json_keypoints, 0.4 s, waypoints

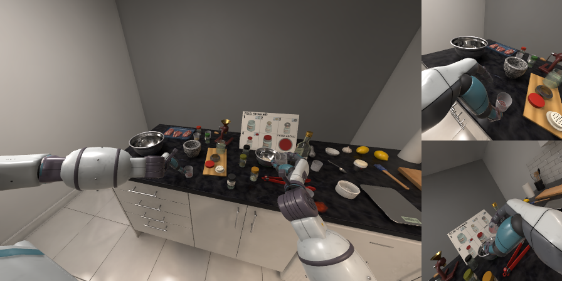R 734 -83 1145, 81 51 -30, 58 -76 29, 46, tips 21 24 153, 30 90 155, 6 91 155. L 640 426 1018, 54 -30 -79, -49 -87 -1, 84, tips 21 -6 153, 30 -110 155, 5 -111 155. Base. Camera 135 33 1555, 80 31 -51, 37 -93 0
{"right": {"points": [636.7, -143.5, 1181.9, 714.2, -57.7, 1135.8, 752.9, -107.8, 1155.2], "thumb": [21.4, 24.0, 153.1], "index": [29.8, 90.2, 154.8], "middle": [5.9, 91.0, 154.6]}, "left": {"points": [575.2, 461.4, 1112.6, 614.7, 380.2, 1017.9, 665.6, 471.1, 1018.6], "thumb": [21.4, -5.8, 153.3], "index": [29.6, -110.1, 154.9], "middle": [5.4, -110.5, 154.9]}, "base": [0.0, 0.0, 0.000]}

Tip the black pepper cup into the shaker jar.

{"right": {"points": [712.6, -55.4, 1189.7, 790.3, 25.0, 1135.9, 827.6, -18.4, 1161.3], "thumb": [21.5, 26.4, 152.9], "index": [29.8, 89.3, 154.7], "middle": [5.9, 90.2, 154.5]}, "left": {"points": [575.1, 461.5, 1113.4, 614.6, 380.2, 1018.8, 665.6, 470.9, 1019.4], "thumb": [21.4, -6.1, 153.3], "index": [29.8, -110.0, 154.8], "middle": [5.4, -109.8, 154.9]}, "base": [-0.1, 0.0, 0.000]}
